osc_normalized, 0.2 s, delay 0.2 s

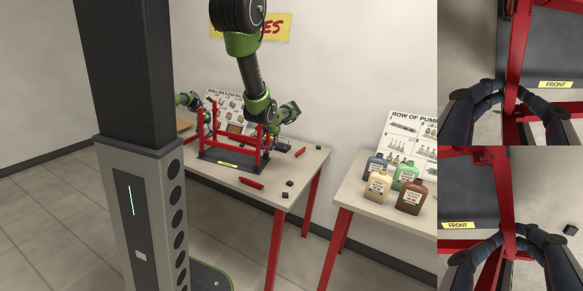R 563 -215 875, -13 12 -98, -2 -99 -12, 10, tips 0 -14 145, 12 12 147, -12 13 146. L 573 156 855, -11 -15 -98, 0 -99 15, 11, tips 0 14 145, 12 -14 145, -12 -14 145. Base. Camera -633 -518 1477, 81 39 -44, 44 -90 1

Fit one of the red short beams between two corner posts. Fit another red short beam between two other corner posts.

[0.015, 0.022, -0.001, -0.017, -0.023, -0.050, 1.00, 0.000, -0.029, 0.020, 0.000, 0.021, 0.015, 0.000, 0.021, 0.012, 0.000, 0.000, 0.000, 0.000, 0.000, 0.000, 1.00, 0.000, 0.000, 0.000, 0.000, 0.000, 0.000, 0.000, 0.000, 0.000, 0.000, 0.000, 0.000]
